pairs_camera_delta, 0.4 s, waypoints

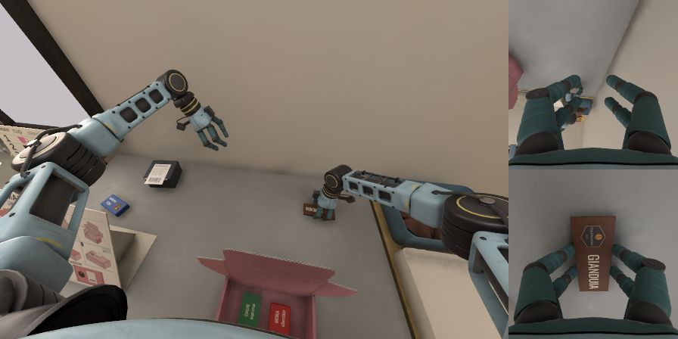R 272 170 737, 0 66 75, -20 74 -64, 47, tips 19 -31 131, 19 32 131, -19 32 131, -19 -31 131. L -121 -103 635, 50 60 63, 1 -73 69, 35, tips 19 26 131, 19 -25 131, -19 -25 131, -19 26 131. Base. Camera 1482, 0 -66 -75

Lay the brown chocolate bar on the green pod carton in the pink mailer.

R: position x=+13 y=-39 z=-46 rotation rx=+0.1 ry=+0.0 rz=+0.0 grip=-15 thumb thumb_x=+0 thumb_y=+8 thumb_z=-2 index index_x=+0 index_y=-14 index_z=-3 middle middle_x=+0 middle_y=-14 middle_z=-3 ring ring_x=+0 ring_y=+13 ring_z=-3 | L: position x=+0 y=+0 z=+0 grip=+1 thumb thumb_x=+0 thumb_y=+0 thumb_z=+0 index index_x=+0 index_y=+0 index_z=+0 middle middle_x=+0 middle_y=+0 middle_z=+0 ring ring_x=+0 ring_y=+0 ring_z=+0
